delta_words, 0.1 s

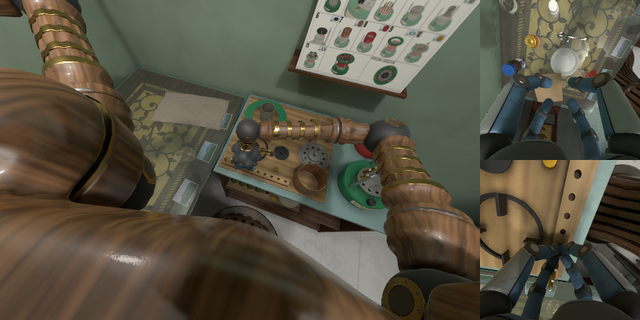R 27 728 316, 0 100 0, -80 0 -60, 10, tips 0 -14 179, 14 0 180, 0 15 179, -15 -1 179. L -693 346 169, 0 100 0, 76 0 65, 50, tips 0 35 179, 35 0 178, 0 -35 178, -35 0 178. Base. Camera 1556, 0 91 42, 100 0 0

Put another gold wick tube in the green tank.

R right 0 close 10t500508497i493500494m500490494r510501495 L right 0 open 1i500500500m500500500r500500500 B500500500
